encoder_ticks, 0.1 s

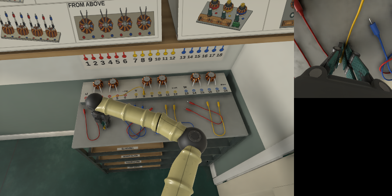R joints 87 18 90 99 87 90 83, 685 119 18, 0 -1 -100, -4 -100 1, 11. Torso joints 588. Base. Camera 302 -233 965, 53 13 -84, 20 -98 -3
3034,2254,3072,3175,3036,3070,2994,11,588,0,0,2048

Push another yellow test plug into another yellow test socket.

3034,2254,3071,3176,3037,3072,2994,8,588,0,0,2048
